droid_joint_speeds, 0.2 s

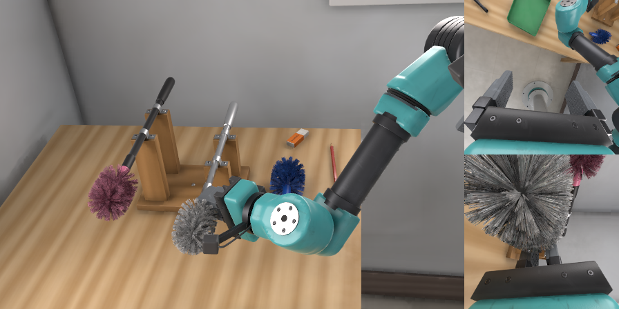R joints -19 76 67 -119 70 35, 889 3 919, 80 -56 -21, 23 -2 97, 15. L joints -22 5 126 -43 37 -129, 513 192 1144, 44 -5 -90, 1 -100 7, 94. Camera 730 769 1575, 12 -80 -59, -99 -7 -10

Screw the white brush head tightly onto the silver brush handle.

[0.03, 0.04, 0.00, -0.20, 0.12, 0.21, 0.74, 0.00, 0.00, 0.00, 0.00, 0.00, 0.00, 0.00]
